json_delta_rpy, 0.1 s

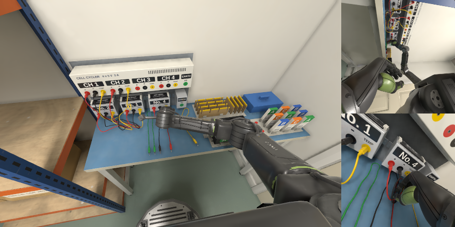R 557 -49 32, 18 -5 -98, 96 -20 18, 0, tips 15 37 125, 16 56 125, 7 38 67, -10 41 65, -22 39 59. L 67 213 48, -6 -75 66, -97 22 15, 10, tips 15 -34 125, 21 -59 126, 4 -59 126, -13 -60 122, -28 -62 109. Base. Head -9 49. Camera 89 -11 611, 66 -10 -75, -15 -99 0

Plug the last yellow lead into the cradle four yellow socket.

{"right": {"position": {"x": 1.7, "y": -1.7, "z": 0.6}, "middle": {"middle_x": -0.4, "middle_y": 1.6, "middle_z": 1.2}}}
